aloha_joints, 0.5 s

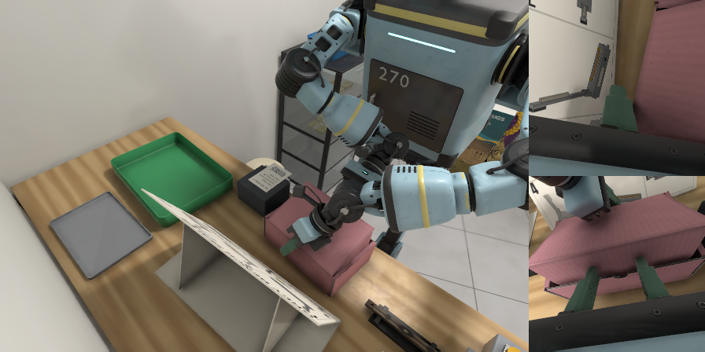R joints 97 -6 -122 106 26 -97 129, 417 56 102, 83 -2 -56, -2 -100 0, 50. L joints 96 21 -109 78 69 -34 -25, 600 39 72, 42 -38 -83, -89 2 -46, 0. Torso joints 486. Base. Camera 934 328 704, -50 -55 -67, -74 67 0
[1.680, 0.368, -1.909, 1.370, 1.198, -0.601, -0.441, 0.00, 1.689, -0.109, -2.127, 1.855, 0.448, -1.696, 2.256, 0.46, 0.486, 0.000, 0.000, 0.000]

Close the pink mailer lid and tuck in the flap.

[1.672, 0.374, -1.910, 1.380, 1.163, -0.589, -0.412, 0.00, 1.732, -0.068, -2.020, 1.928, 0.558, -1.707, 2.192, 0.46, 0.486, 0.000, 0.000, 0.000]
